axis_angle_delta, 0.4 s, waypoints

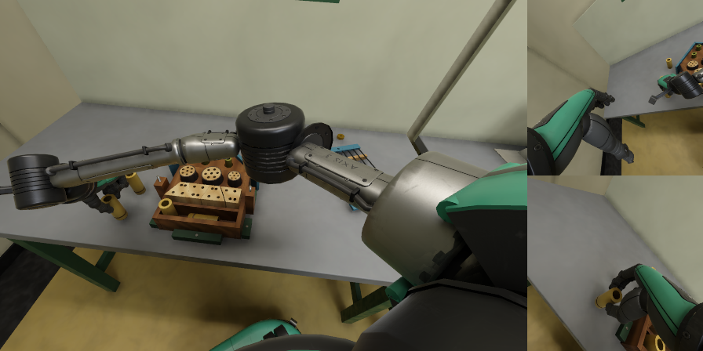R 531 132 75, 2 1 -100, 97 -24 2, 24, tips 15 28 124, 24 67 126, 7 67 125, -10 43 57, -22 41 52. L 410 331 396, 0 0 -100, -99 16 0, 96, tips 15 12 123, 21 -106 124, 4 -106 125, -13 -107 122, -28 -104 102. Base. Head -28 43. Camera 114 -38 504, 58 -34 -74, -46 -88 4

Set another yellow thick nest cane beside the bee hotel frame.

right position: -0.1 0.0 -0.8; rotation: 0.90 -0.44 -0.03 0.9; gripper: 0.8; thumb: 0.1 0.9 -0.2; index: -0.1 -0.7 -0.2; middle: 0.0 -0.3 -0.1; ring: 0.0 0.0 -0.1; little: 0.0 0.1 0.0
base: 0.0 0.0 0.0
